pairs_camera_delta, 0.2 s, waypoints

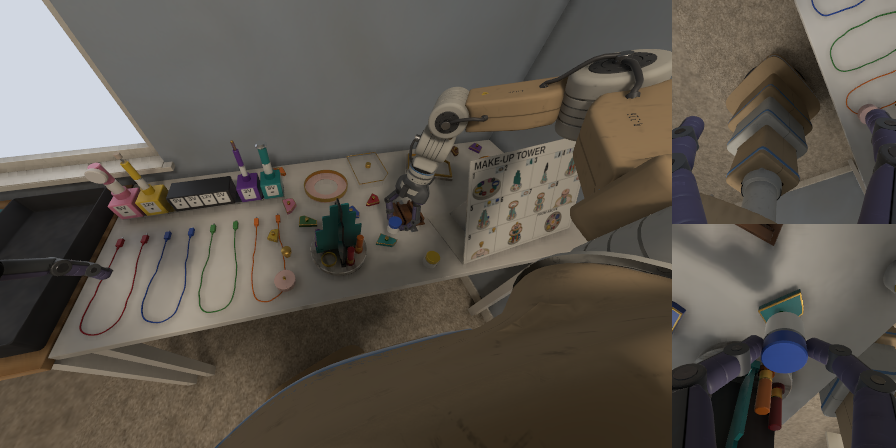R 174 -8 658, -17 70 69, 59 63 -50, 30, tips 0 -23 146, 0 24 146. L -341 123 269, 0 62 79, 20 -77 61, 126, tips 0 75 146, 0 -74 147. Base. Head -29 52. Camera 609, 0 -62 -79

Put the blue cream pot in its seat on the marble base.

R: position x=-44 y=-24 z=+12 rotation rx=-0.1 ry=-5.9 rz=-7.5 grip=-14 thumb thumb_x=+0 thumb_y=+13 thumb_z=-4 index index_x=+0 index_y=-18 index_z=-6 | L: position x=+0 y=+1 z=-1 rotation rx=+0.1 ry=+0.3 rz=+0.5 thumb thumb_x=+0 thumb_y=+0 thumb_z=+0 index index_x=+0 index_y=+0 index_z=+0 | base forward=+0 left=+0 turn_left=+0.0 | head pan=+0.6 tilt=-0.1
